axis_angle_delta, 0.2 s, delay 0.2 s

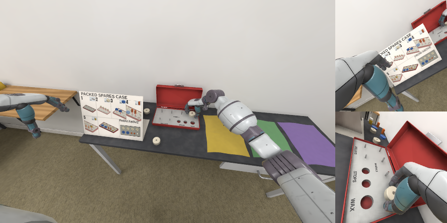R 814 -89 840, 0 0 -100, 57 82 0, 52, tips 22 21 153, 30 93 155, 5 94 154. L 421 550 1114, 0 0 -100, -100 0 0, 119, tips 21 13 152, 30 -130 154, 6 -130 154. Base. Head 8 45. Camera 171 11 1489, 70 10 -71, 14 -99 0

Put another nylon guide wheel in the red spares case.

right position: 0.0 0.0 0.0; gripper: 6.2; thumb: -0.1 -0.4 0.0; index: 0.0 0.7 0.0; middle: 0.0 0.5 0.0
